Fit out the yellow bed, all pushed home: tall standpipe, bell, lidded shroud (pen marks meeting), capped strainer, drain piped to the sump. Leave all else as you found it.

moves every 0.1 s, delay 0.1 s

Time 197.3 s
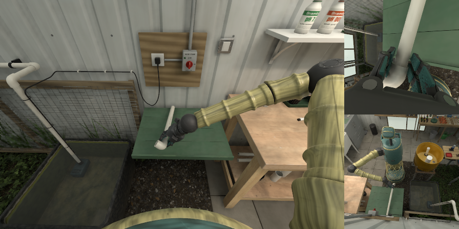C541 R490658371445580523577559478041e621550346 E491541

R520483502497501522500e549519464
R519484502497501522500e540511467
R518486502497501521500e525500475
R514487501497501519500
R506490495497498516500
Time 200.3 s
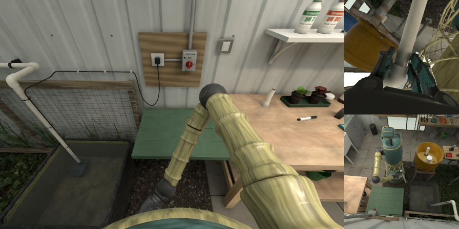C541 R454698271437530429577536447041e542583368 E491541

R480532470499492502500
R482528474499493502500
R487520481500495502500
R492512488500497501500
R497505495
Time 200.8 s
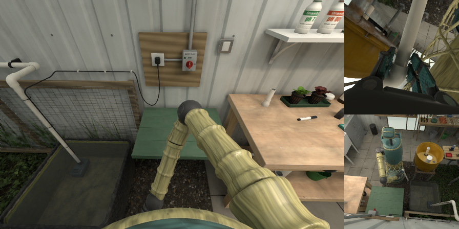C541 R446712258445527421582537456041e519600362 E491541

hold
hold
hold
R500500500500500501500
hold
hold
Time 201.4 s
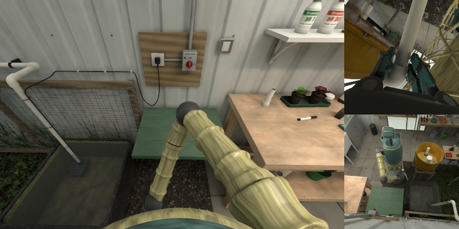C541 R445714257446527420583537457041e518602361 E491541

B500500501
R500499501 B500500503
R501499501 B500500504
B500500504
R501500501500501501500 B500500504
